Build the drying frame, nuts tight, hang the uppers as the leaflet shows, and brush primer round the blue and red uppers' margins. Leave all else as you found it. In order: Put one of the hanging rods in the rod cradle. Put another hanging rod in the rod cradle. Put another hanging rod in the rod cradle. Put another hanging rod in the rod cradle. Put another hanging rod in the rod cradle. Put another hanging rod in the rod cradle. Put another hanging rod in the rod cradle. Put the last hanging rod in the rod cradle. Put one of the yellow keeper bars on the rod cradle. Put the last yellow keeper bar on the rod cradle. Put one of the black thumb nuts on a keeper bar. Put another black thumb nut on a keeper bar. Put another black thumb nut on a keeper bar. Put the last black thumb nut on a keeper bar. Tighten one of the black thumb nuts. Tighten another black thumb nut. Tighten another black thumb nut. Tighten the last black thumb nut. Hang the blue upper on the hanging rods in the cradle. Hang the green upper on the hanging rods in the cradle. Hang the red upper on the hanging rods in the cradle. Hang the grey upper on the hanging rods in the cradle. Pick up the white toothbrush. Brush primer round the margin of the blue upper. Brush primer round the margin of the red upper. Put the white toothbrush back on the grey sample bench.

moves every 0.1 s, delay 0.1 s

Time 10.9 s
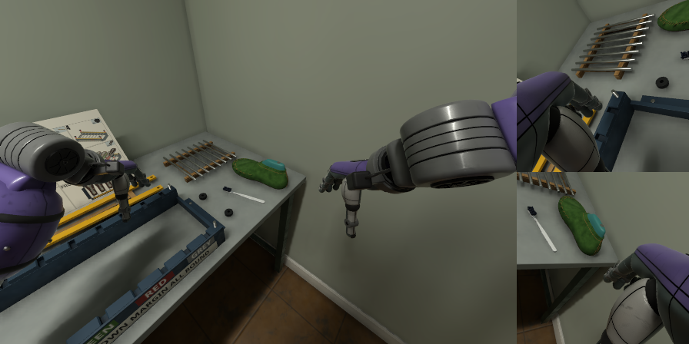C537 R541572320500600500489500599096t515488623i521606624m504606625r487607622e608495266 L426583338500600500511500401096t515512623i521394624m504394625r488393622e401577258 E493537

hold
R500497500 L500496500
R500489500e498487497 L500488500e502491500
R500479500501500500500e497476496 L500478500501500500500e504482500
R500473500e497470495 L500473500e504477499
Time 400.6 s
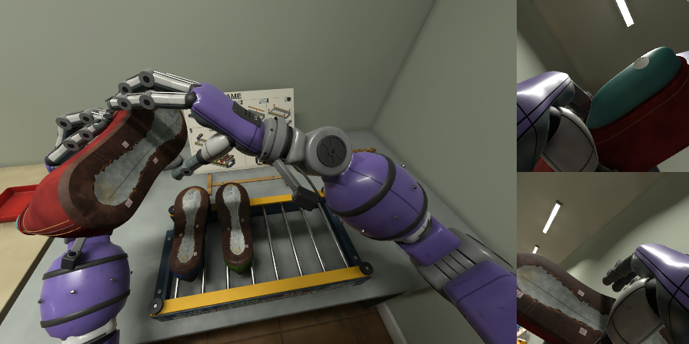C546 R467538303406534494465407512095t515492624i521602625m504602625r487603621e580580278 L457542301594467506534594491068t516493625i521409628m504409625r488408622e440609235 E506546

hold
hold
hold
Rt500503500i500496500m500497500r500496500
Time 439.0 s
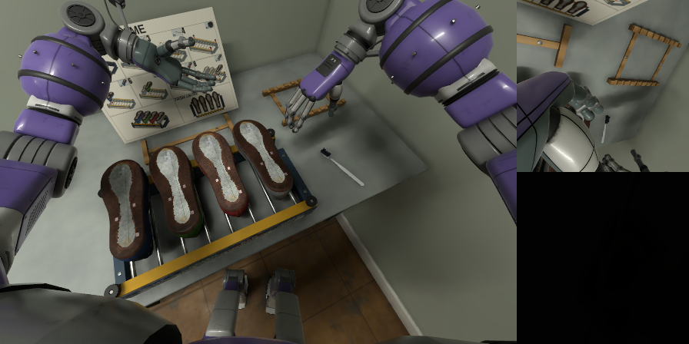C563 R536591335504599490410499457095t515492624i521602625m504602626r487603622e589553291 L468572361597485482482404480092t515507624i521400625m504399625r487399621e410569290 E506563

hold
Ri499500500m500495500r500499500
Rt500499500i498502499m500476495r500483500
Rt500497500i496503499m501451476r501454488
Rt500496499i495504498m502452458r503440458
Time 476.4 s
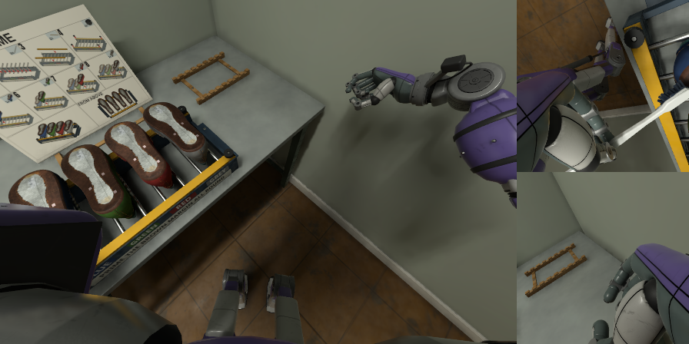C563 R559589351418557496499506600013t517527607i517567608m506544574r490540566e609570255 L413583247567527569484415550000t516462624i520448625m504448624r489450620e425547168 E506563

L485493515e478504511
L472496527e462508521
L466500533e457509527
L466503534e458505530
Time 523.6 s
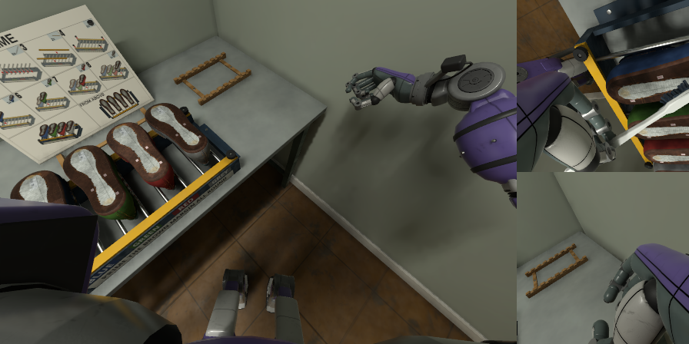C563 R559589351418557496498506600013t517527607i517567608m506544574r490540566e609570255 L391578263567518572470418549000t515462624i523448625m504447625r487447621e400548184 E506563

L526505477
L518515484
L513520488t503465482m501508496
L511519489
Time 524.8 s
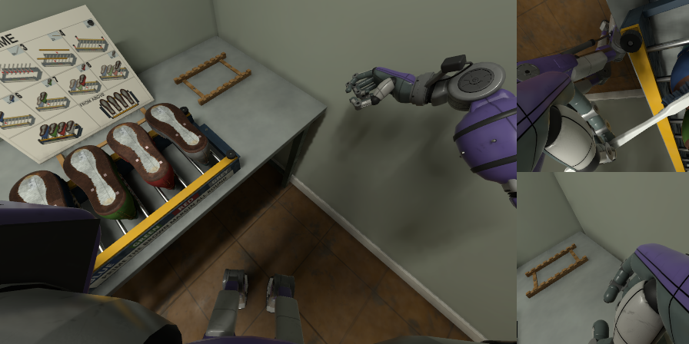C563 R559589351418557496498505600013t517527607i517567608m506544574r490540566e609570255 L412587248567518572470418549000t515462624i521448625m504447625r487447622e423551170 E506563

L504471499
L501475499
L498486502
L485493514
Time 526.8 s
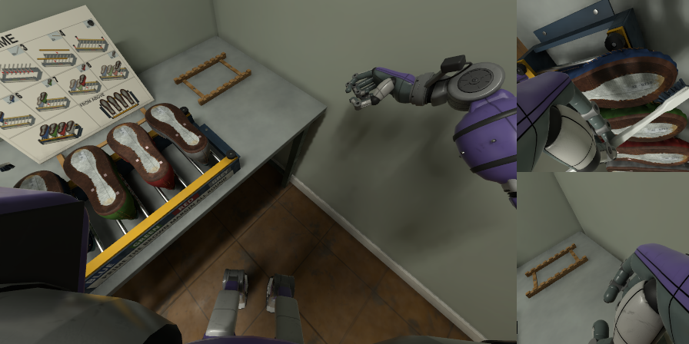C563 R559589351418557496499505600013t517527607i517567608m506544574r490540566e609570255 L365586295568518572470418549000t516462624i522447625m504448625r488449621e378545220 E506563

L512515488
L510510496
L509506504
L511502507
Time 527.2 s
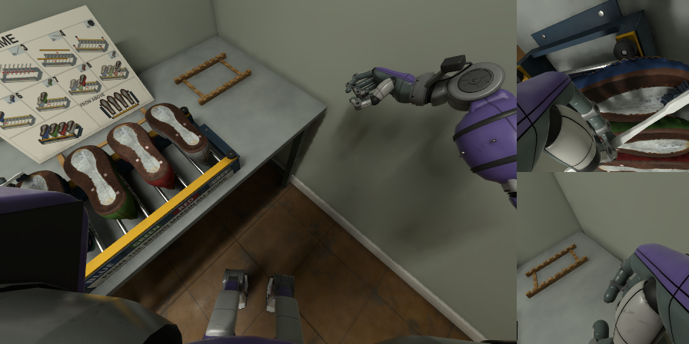C563 R559589351418557496498505600013t517527607i517567608m506544574r490540566e609570256 L370592291567518572470418548000t515462624i522448625m504447625r487448621e381548215 E506563

L514500505
L517498501
L520497498
L521497495
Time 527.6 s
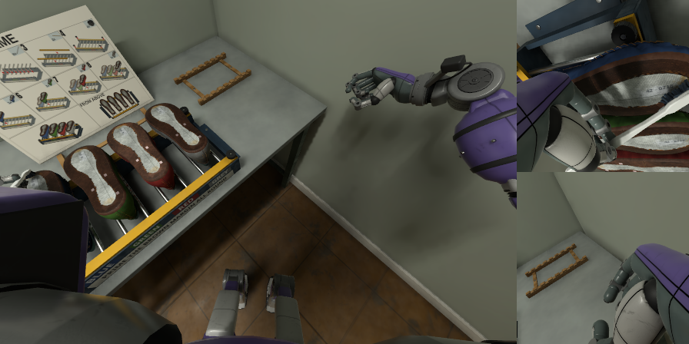C563 R559589351418557496498505600013t517527607i517567608m506544574r490540566e609570255 L375592293567518572470418549000t515462624i522448625m504447625r487447622e382549213 E506563

L521496493
L518497491e507499484
L515495490e507497484
L509482492e504495489
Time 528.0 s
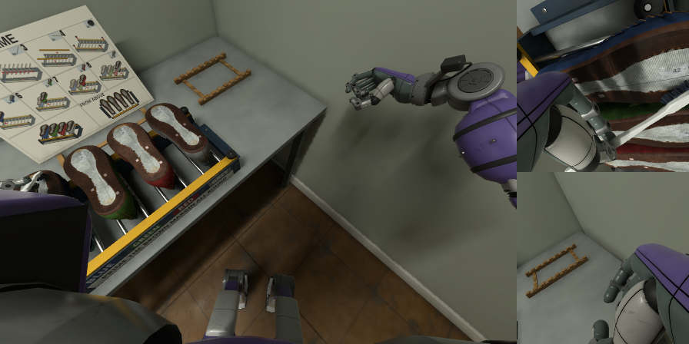C563 R559589351418557496498505600013t517527607i517567608m506544574r490540566e609570255 L384591290567518572470418549000t515462624i522448625m504447625r487447622e385549205 E506563

L505471496e502492492
L502478499
hold
hold
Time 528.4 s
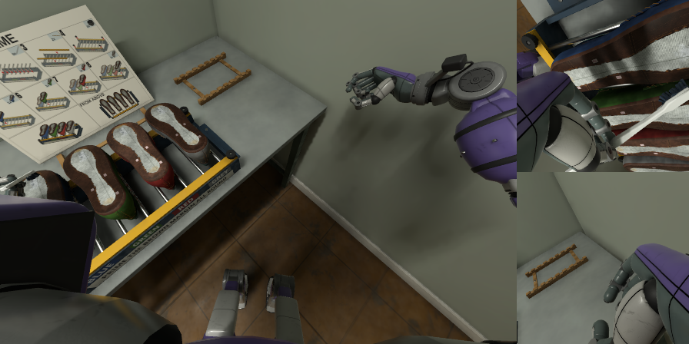C563 R559588351418557496499505600013t517527607i517567608m506544574r490540566e609569256 L387582288567518572470418549000t516462624i522448625m504448625r488448621e386547202 E506563

L500500500
L501499498
L506495490
L512492481
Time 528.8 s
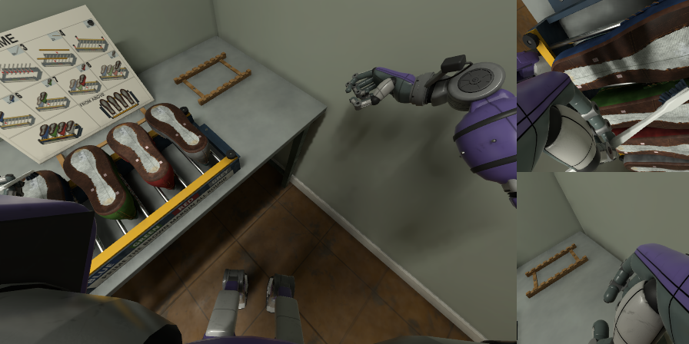C563 R559589351418557496498505600013t517527607i517567608m506544574r490540566e609570255 L387582288567518572470418549000t516462624i522448625m504448625r488448621e386547202 E506563

L513497479
L512504482
L510514487
L510520489
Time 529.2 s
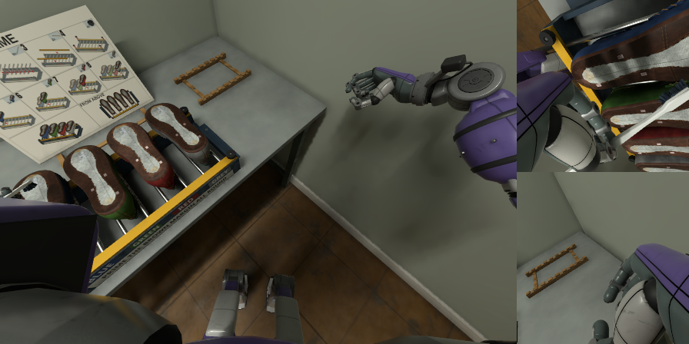C563 R559589351418557496498505600013t517527607i517567608m506544574r490540566e609570256 L392581280567518572470418549000t516462624i522448625m504448625r488448621e391547194 E506563

L511519488
L512515488
L512510487
L513505485t503465481m501509495r501506497
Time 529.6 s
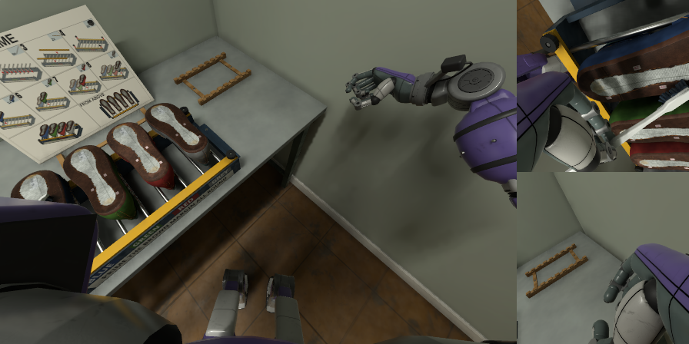C563 R559589351418557496498505600013t517527607i517567608m506544574r490540566e609570255 L396588275567518572470418549000t516462624i522448625m504448625r488448621e396550189 E506563

L516501482
L518499480e522506482
L520497480500500499500e526511482
L522497480e525506483
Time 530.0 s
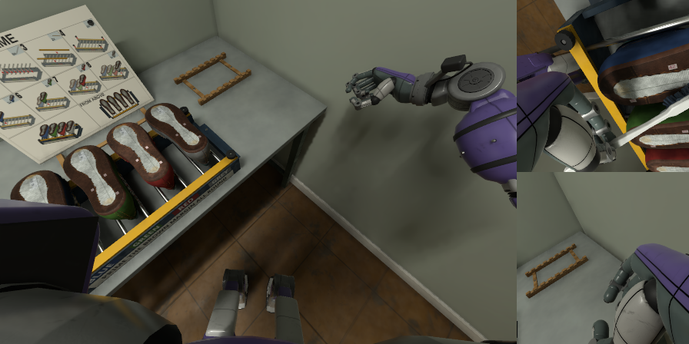C563 R559589351418557496498505600013t517527607i517567608m506544574r490540566e609570255 L403589267567518572470418548000t515463624i522449625m505447625r487447622e404551182 E506563

L521497480e524498482
L518497480
L514498482
L509499486
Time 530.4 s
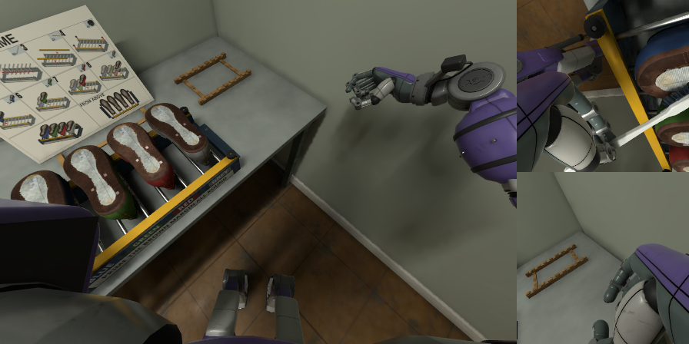C563 R559589351418557496498505600013t517527607i517567608m506544574r490540566e609570256 L412588259567517572469418548000t515463624i522448625m505447625r487447622e414551174 E506563

L505498487t504465481i497520489m500510494r501508496
L503499487
L501499486
L500497487
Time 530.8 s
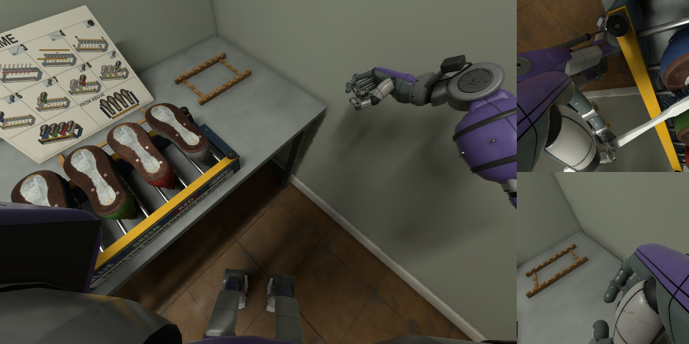C563 R559589351418557496498505600013t517527607i517567608m506544574r490540566e609570255 L415587253567517572469418548000t515463624i522449625m505448625r487447621e420549171 E506563

L500483491
L501471495
L502475498
L498486501
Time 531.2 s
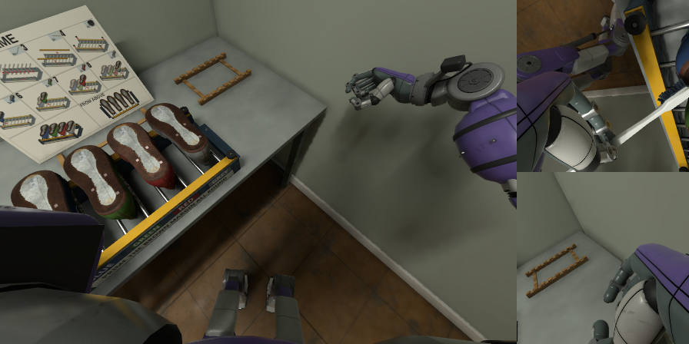C563 R559589351418557496498505600013t517527607i517567608m506544574r490540566e609570256 L415581249567518572469418548000t516462624i522448625m505448624r488450620e422544168 E506563

L484493508e484502508
L470496514
L467503514
L474510511
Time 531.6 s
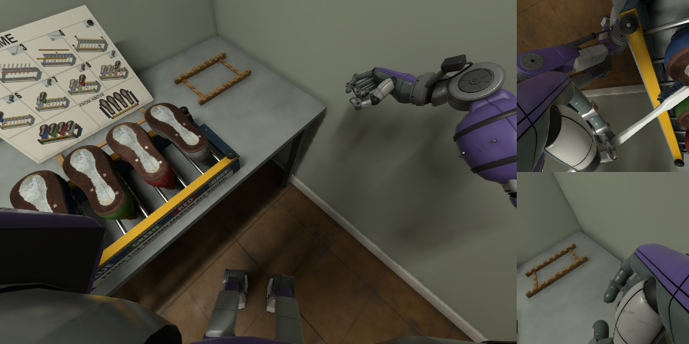C563 R558589351418557496498506600013t517527607i517567608m506544574r490540566e609570255 L409576251567518572469418549000t516462624i522447625m505448624r488450620e416543171 E506563

L489517502
L504521494
L511519489
L512514488
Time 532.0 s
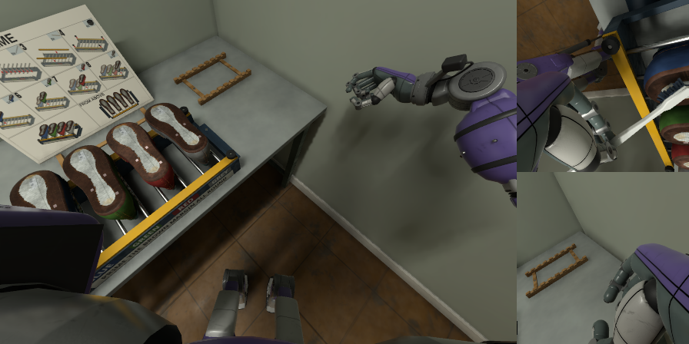C563 R559588351418557496499505600013t517527607i517567608m506544574r490540566e609569255 L403583253567517572469418548000t516462624i522447625m505448624r488450620e412546174 E506563

L512509490
L512505492
L511501495
L511500497
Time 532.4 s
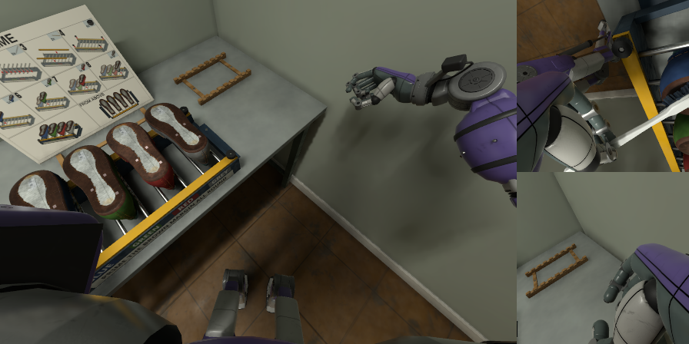C563 R559588351418557496498505600013t517527607i517567608m506544574r490540566e609569255 L408587249567517572469418548000t515463624i522449624m505448624r487448621e418547171 E506563

L511500499
L511497500t505464481i497519490m499509496
L508483499e504494497
L505471498e503488496
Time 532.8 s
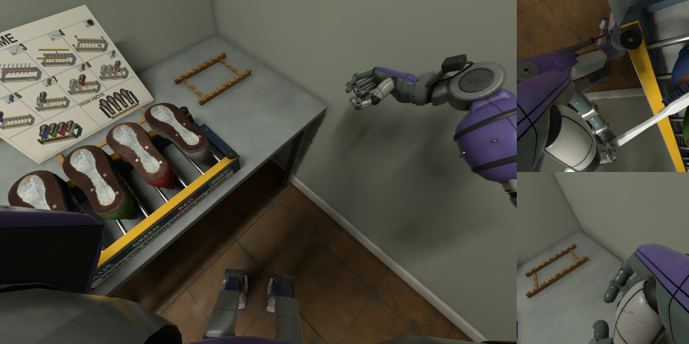C563 R559588351418557496498505600013t517527607i517567608m506544574r490540566e609569255 L413587248567517572469418548000t515463624i522449625m505448624r487448621e422546169 E506563

L502475499t504464481i497521489m501506497r501505498
L498487503m501504498
L488494519e480512512
L477497536t503464481m501506497e464523524
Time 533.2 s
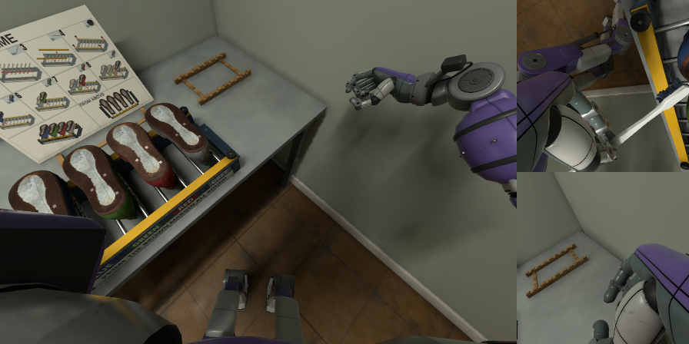C563 R558588351418557496498505600013t517527607i517567608m506544574r490540566e609570255 L414577248567518572469418549000t516462624i521447625m504449624r488451620e422542168 E506563

L472502544
L472506544
L476510539
L482513529
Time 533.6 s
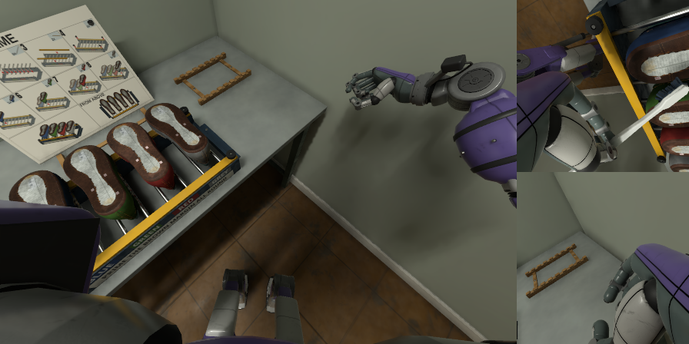C563 R559589351418557496498505600013t517527607i517567608m506544574r490540566e609570255 L403578265567517572469418549000t516462624i521447625m504448624r488450620e405549180 E506563

L493517512
L505520497
L511519489
L513515487t502465481i498523488m500507496
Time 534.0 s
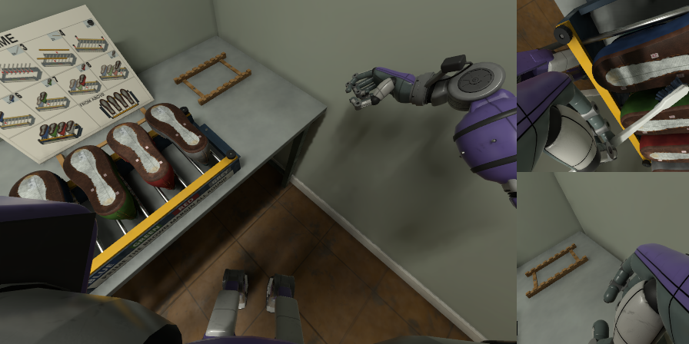C563 R559589351418557496498505600013t517527607i517567608m506544574r490540566e609570255 L400585271567517572469418548000t516462624i521447625m504448624r488450620e400551186 E506563

L513509487
L513503486
L515499484
L518498482
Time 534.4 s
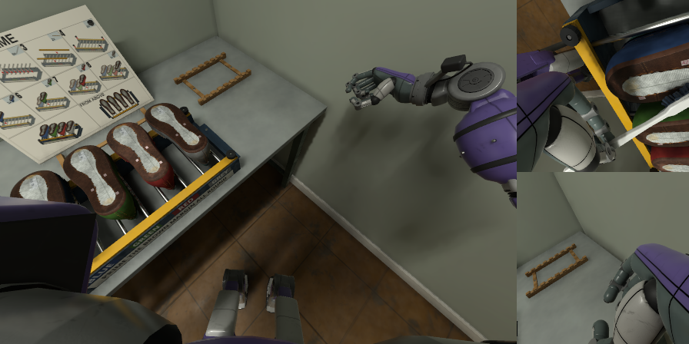C563 R559589351418557496498505600013t517527607i517567608m506544574r490540566e609570255 L405589266567517572469418548000t514462624i520448625m503447625r487447622e406552180 E506563

L518498481
L516497482i499521489r502509496
L511498484
L507499486
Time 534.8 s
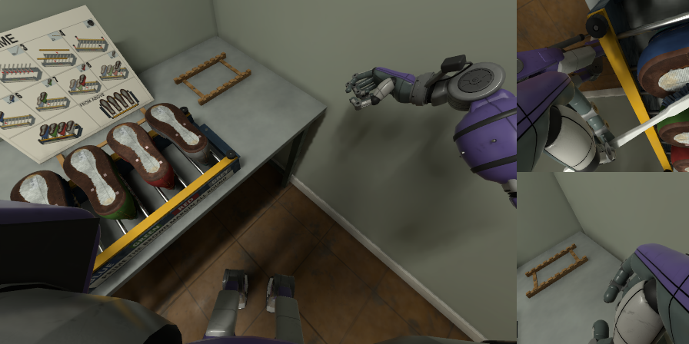C563 R559589351418557496498505600013t517527607i517567608m506544574r490540566e609570255 L412588258567517572469418548000t514462624i520448625m503447625r487447622e414550174 E506563

L505499487e511498494
L503499488e511499494
L501499487e509497495
L500496488e507494495
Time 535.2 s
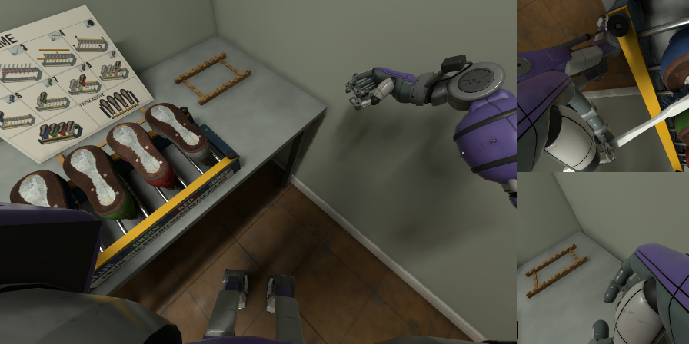C563 R559588351418557496498505600013t517527607i517567608m506544574r490540566e609570255 L415587252567517572469418548000t514462624i520448625m503447625r488447622e420549170 E506563

L500483491e504489495
L501472495e502485495
L502479498t504465481r501505497
L501492500
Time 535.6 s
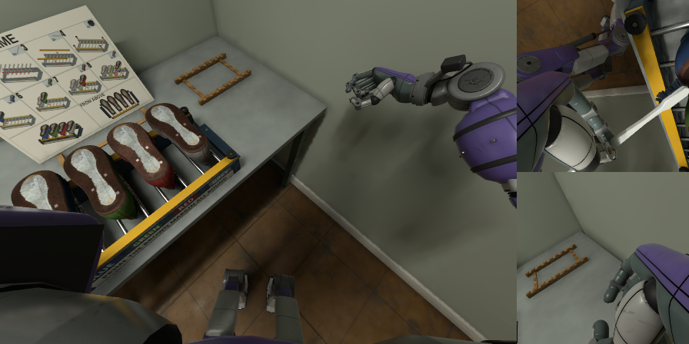C563 R559589351418557496498505600013t517527607i517567608m506544574r490540566e609570256 L415581249567518572469418548000t516462624i520447625m503448624r488450620e423545168 E506563

Li499523488m501506497r500503498
hold
L499499499
L496495496
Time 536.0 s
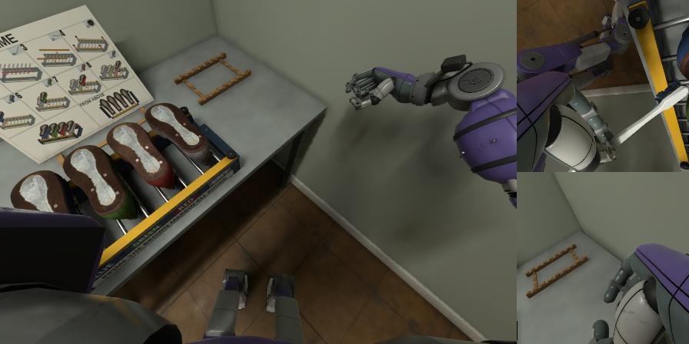C563 R559589351418557496498505600013t517527607i517567608m506544574r490540566e609570255 L415579249567517572469418548000t516462624i520447625m503448624r488450620e422544168 E506563

L492490491
L490489489
L491490490
L494493494
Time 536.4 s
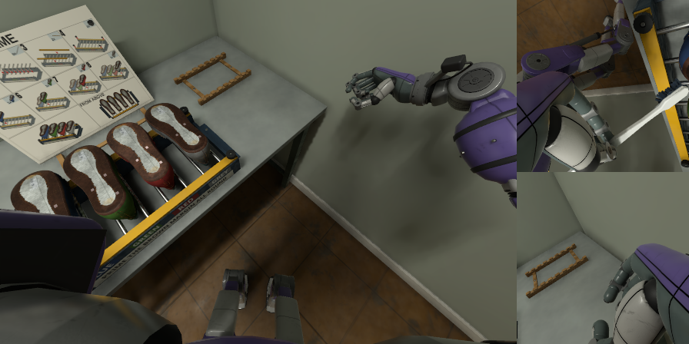C563 R559589351418557496498505600013t517527607i517567608m506544574r490540566e609570255 L412575245567518572469418548000t516462624i520447625m503448624r488450620e423541167 E506563

hold
hold
hold
Lr501503499 B500501500
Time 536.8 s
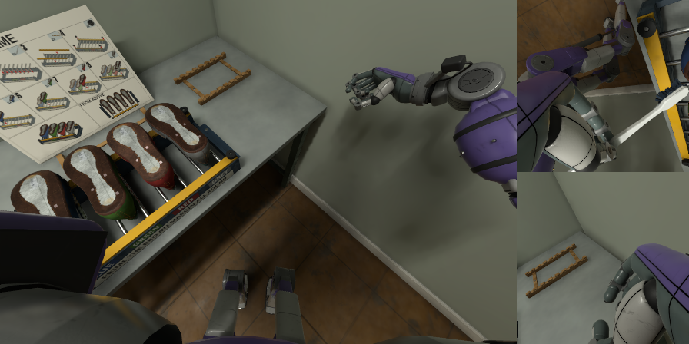C563 R559589351418557496498505600013t517527607i517567608m506544574r490540566e609570255 L411574244567517572469418548000t516462624i520447625m503448624r488450620e422540167 E506563

B499504501
B497508502
B496512504
B494515505
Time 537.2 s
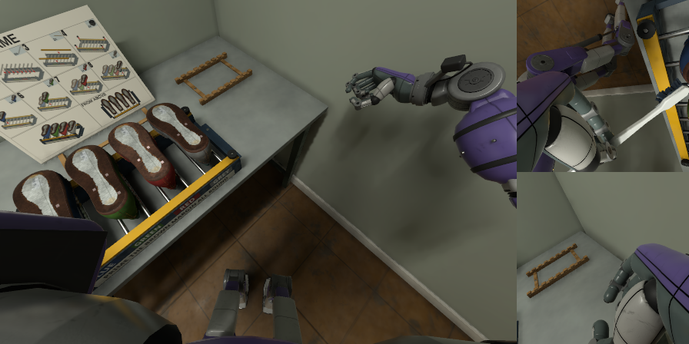C563 R558589351418557496498505600013t517527607i517567608m506544574r490540566e608570255 L411573244567518572469418548000t516462624i521447625m503448624r488450621e422540167 E506563

B493518506
B492522507
B491526508
B490529509
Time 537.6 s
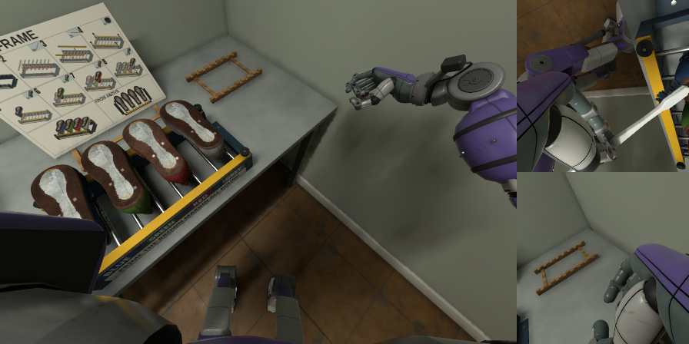C563 R558589351418557496498505600013t517527607i517567608m506544574r490540566e608570256 L411574244567517572469418548000t516462624i521447625m503448624r489450621e422540167 E506563

B490530509
B488533510
Lt502465481r500503499 B487535511
B487536511
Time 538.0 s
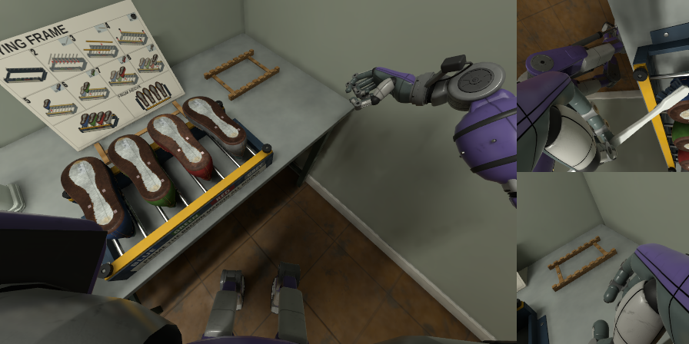C563 R558589351418557496498506600013t517527607i517567608m506544574r490540566e608570255 L411574244567518572469418548000t516462624i521447625m503448624r489450621e422540167 E506563

B487538512
B486539512
B486539512
B486539512
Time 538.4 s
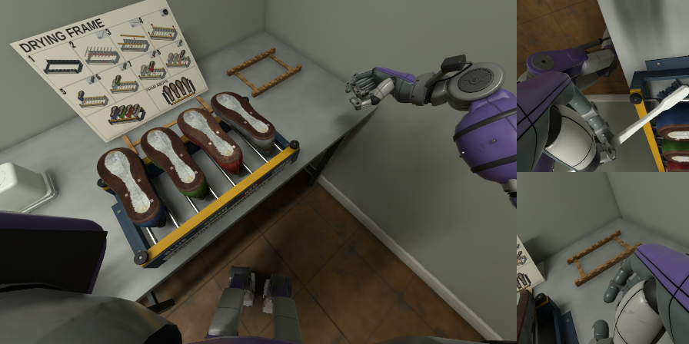C563 R558589351418557496498505600013t517527607i517567608m506544574r490540566e609570255 L411574244567517572469418548000t516462624i521447625m503448624r488449621e422540167 E506563

B486538512
B486538512
B487537511
B488535511
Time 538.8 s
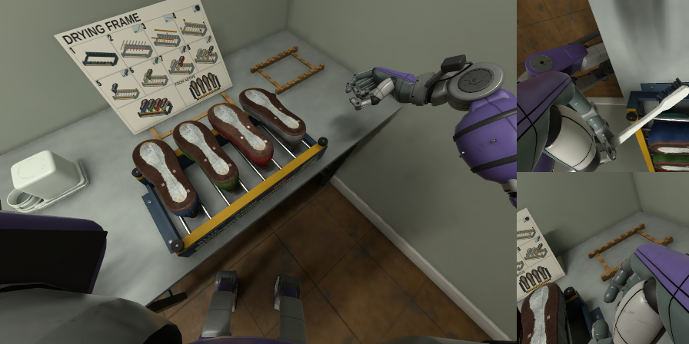C563 R559589351418557496498505600013t517527607i517567608m506544574r490540566e609570255 L411574244567517572469418548000t516462624i521447625m503448624r488449621e422540167 E506563

B489533510
B489530509
B490528509
B491525508
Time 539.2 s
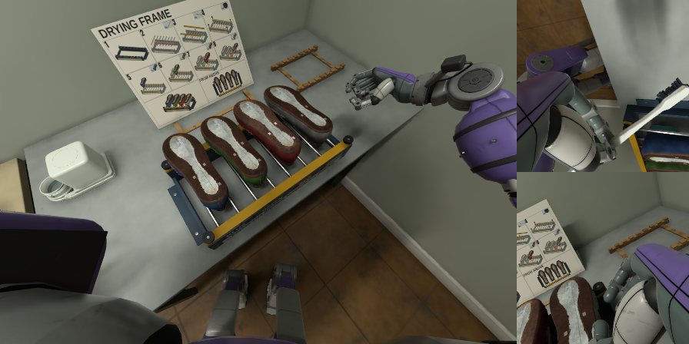C563 R559589351418557496498505600013t517527607i517567608m506544574r490540566e609570255 L411574244567517572469418548000t516462624i521447625m503448624r488449621e423540167 E506563

B492521507
L501500501 B493518506
B495515505
B497511503
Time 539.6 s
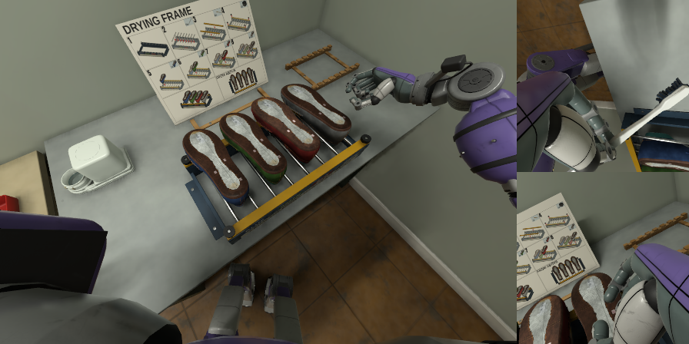C563 R559589351418557496499505600013t517527607i517567608m506544574r490540566e609570255 L411574244567517572469418548000t516462624i521447625m503448624r488449621e423540167 E506563

B498507502
hold
hold
hold
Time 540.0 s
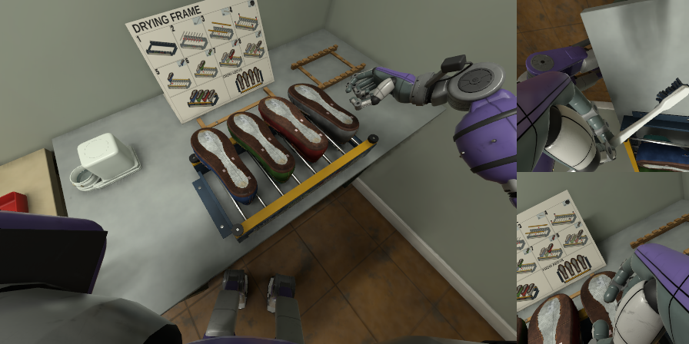C563 R559589351418558496499505600013t517527607i517567608m506544574r490540566e609570255 L411574244567517572469418548000t516462624i521447625m503448624r488449621e423540167 E506563

hold
hold
hold
Lt501465481i498524487m501507496
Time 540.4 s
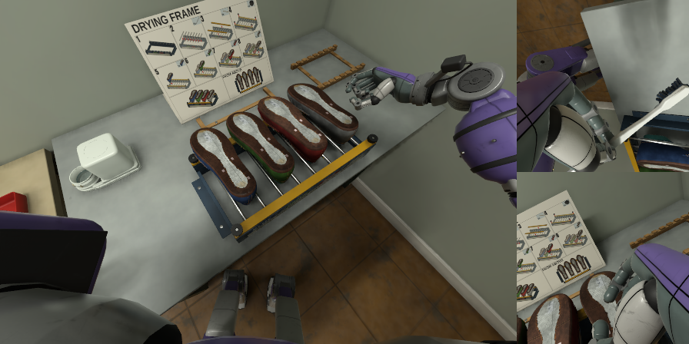C563 R559589351418557496498505600013t517527607i517567608m506544574r490540566e609570255 L411574244567517572469418548000t516462624i521447625m503448624r488449621e423540167 E506563

hold
hold
L496500509506502499500
L492501519511504498500
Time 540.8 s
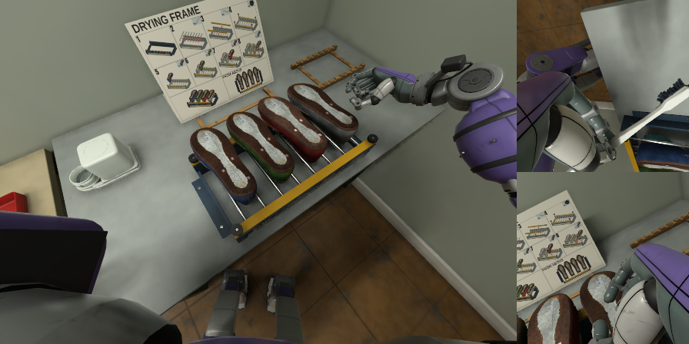C563 R559589351418557496498505600013t517527607i517567608m506544574r490540566e609570255 L411574244567517572469418548000t515462624i521447625m503448624r488449621e422540167 E506563

L489501525515505498500
L488501528517505497500
L488501529518506497500
L488501530517506498500
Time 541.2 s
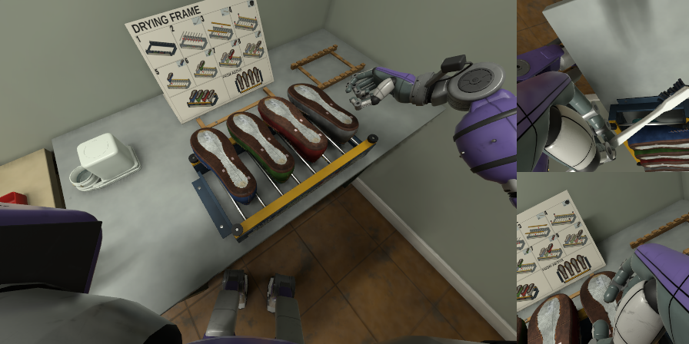C563 R559589351418557496498505600013t517527607i517567608m506544574r490540566e609570255 L407573254572500569469411533000t515462624i522447625m503448624r488449621e415549173 E506563

L489501532517506498500
L491502533517506498500
L493503534517507499500
L495503536517508500500e481524535
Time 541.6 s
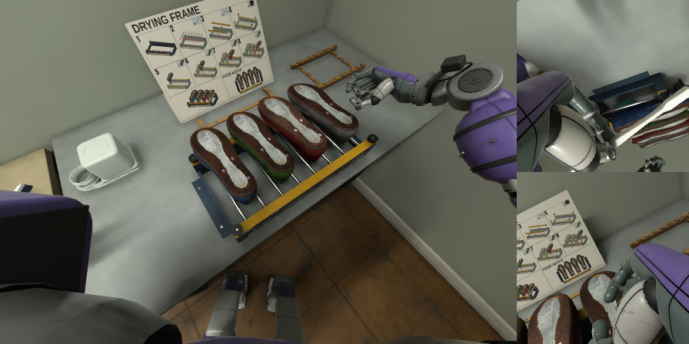C563 R559589351418557496498505600013t517527607i517567608m506544574r490540566e609570255 L403573267578481559468406512000t515462624i522447625m503448624r488449621e406559184 E506563

L498504538516509500500e482523538
L501505540516510501500
L503506542515510502500
L505507541514510503500
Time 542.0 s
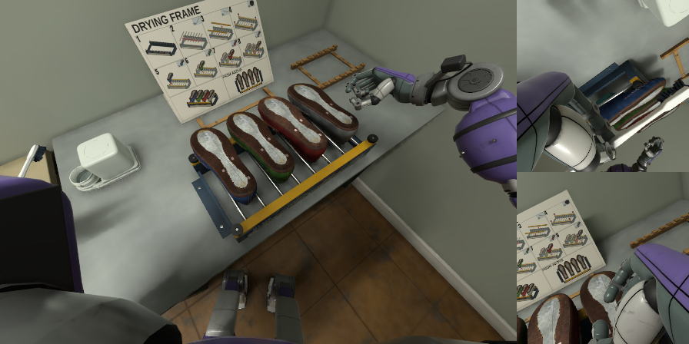C563 R559589351418557496498505600013t517527607i517567608m506544574r490540566e609570255 L402574283585468540468406493000t515462624i522447625m503448624r488449621e398569201 E506563

L507507541514512504500
L507506539513512505500
L507505538512512507500
L507505536511512508500
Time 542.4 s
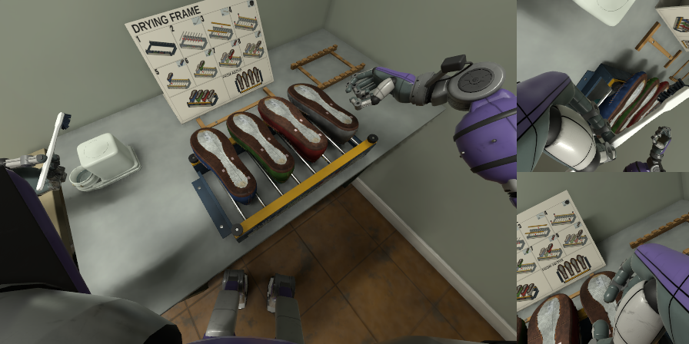C563 R559589351418558496499505600013t517527607i517567608m506544574r490540566e609570255 L405577299592466518470407478000t515462624i522447625m503448624r488449621e391572220 E506563

L506504533511512509500
L506503530510512510500
L506502528509512510500
L505502526508512511500e491481536
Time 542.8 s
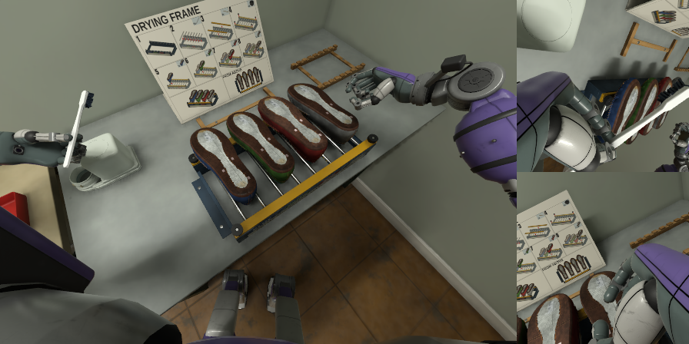C563 R559589351418558496499505600013t517527607i517567608m506544574r490540566e609570255 L408579313597477495476408468000t515462624i522447625m503448624r488449621e386568238 E506563

L503502523507512512500e491476532
L500502521507512513500
L497503517506512513500
L495503515505512514500e502486528
